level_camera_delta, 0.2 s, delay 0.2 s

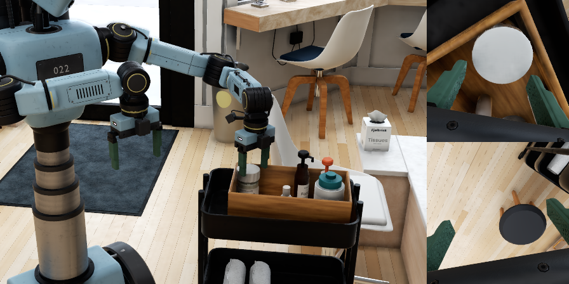R -181 714 1457, 0 100 0, 79 0 62, 110. L 126 841 1661, 0 100 1, 77 0 63, 72. Camera 1683, 1 42 91, 100 -1 0

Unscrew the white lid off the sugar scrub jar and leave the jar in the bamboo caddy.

R500500500 L495519507500500500501
